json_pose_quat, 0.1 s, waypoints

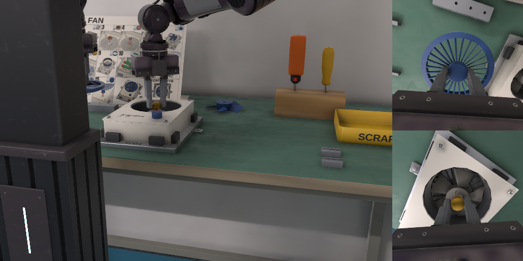R 325 -42 69, -1 -1 -100, 59 -81 0, 25. L 324 177 117, 0 0 -100, 18 -98 0, 37. Base. Camera -676 -403 337, 92 24 -31, 25 -97 0
{"right": {"position": [0.325, -0.042, 0.069], "rotation": [0.002, 0.950, 0.312, -0.004], "gripper": 0.025}, "left": {"position": [0.324, 0.177, 0.117], "rotation": [0.000, 0.996, 0.091, 0.000], "gripper": 0.037}, "base": [0.000, 0.000, 0.000]}

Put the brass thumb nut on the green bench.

{"right": {"position": [0.325, -0.042, 0.073], "rotation": [0.002, 0.946, 0.325, -0.002], "gripper": 0.000}, "left": {"position": [0.324, 0.177, 0.118], "rotation": [-0.001, 0.996, 0.087, 0.001], "gripper": 0.027}}
